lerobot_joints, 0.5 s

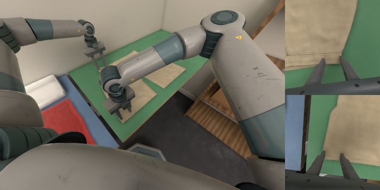R joints 100 -12 -101 115 -87 74 68, 317 167 35, 0 0 -100, 85 -52 0, 50. L joints 105 57 -118 84 -80 76 -97, 640 476 34, 0 0 -100, -85 53 0, 50. Torso joints 586. Base. Head 14 54. Camera 126 21 520, 56 14 -82, 25 -97 0
{"right_j1.pos": 100.2, "right_j2.pos": -12.4, "right_j3.pos": -101.1, "right_j4.pos": 115.3, "right_j5.pos": -87.0, "right_j6.pos": 74.0, "right_j7.pos": 68.0, "right_grip.pos": 39, "left_j1.pos": 105.0, "left_j2.pos": 56.5, "left_j3.pos": -117.8, "left_j4.pos": 84.3, "left_j5.pos": -80.0, "left_j6.pos": 75.9, "left_j7.pos": -97.5, "left_grip.pos": 39, "t1.pos": 585.7, "forward.pos": 0.0, "left.pos": 0.0, "turn_left.pos": 0.0, "pan.pos": 14.3, "tilt.pos": 54.5}

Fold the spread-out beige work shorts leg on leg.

{"right_j1.pos": 99.1, "right_j2.pos": -12.6, "right_j3.pos": -102.6, "right_j4.pos": 115.3, "right_j5.pos": -88.6, "right_j6.pos": 73.3, "right_j7.pos": 68.4, "right_grip.pos": 39, "left_j1.pos": 103.5, "left_j2.pos": 56.4, "left_j3.pos": -117.8, "left_j4.pos": 84.1, "left_j5.pos": -80.6, "left_j6.pos": 74.5, "left_j7.pos": -97.4, "left_grip.pos": 39, "t1.pos": 585.7, "forward.pos": 0.1, "left.pos": -0.1, "turn_left.pos": 0.0, "pan.pos": 14.4, "tilt.pos": 54.5}
